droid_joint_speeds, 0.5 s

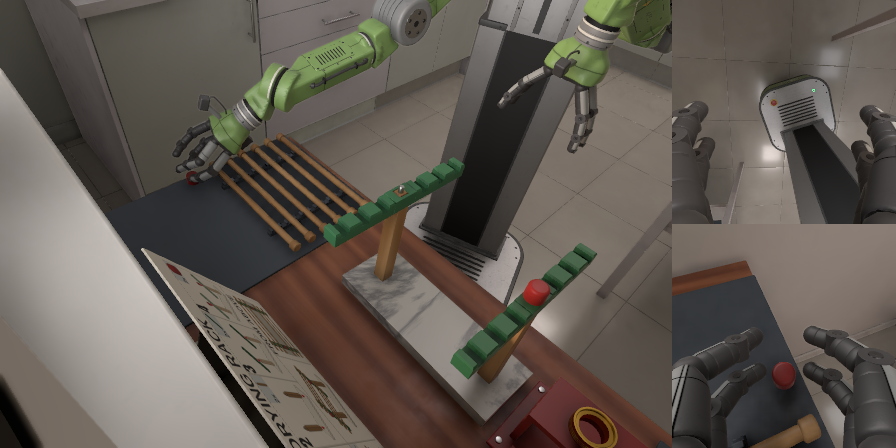R joints 25 -9 54 35 -17 -34 131, 614 -506 54, 62 -53 -58, -65 -76 0, 34, tips 18 -25 147, 18 25 147, -18 25 147, -18 -25 147. L joints -19 -68 88 102 119 156 -152, 301 95 213, 7 -12 -99, -30 -95 10, 126, tips 18 74 147, 18 -74 147, -18 -74 147, -18 74 147. Torso joints 735. Base. Camera 1111 96 652, -62 -31 -72, -50 87 5

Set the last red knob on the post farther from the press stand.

[0.00, 0.08, -0.12, -0.04, -0.09, 0.08, 0.06, 0.73, 0.000, 0.000, 0.000, 0.000, 0.000, 0.000, 0.000, 0.000, 0.000, 0.000, 0.000, 0.000, 0.00, 0.00, 0.00, 0.00, 0.00, 0.00, 0.00, 0.00, 0.000, 0.000, 0.000, 0.000, 0.000, 0.000, 0.000, 0.000, 0.000, 0.000, 0.000, 0.000, 0.000, 0.000, 0.000, 0.000]
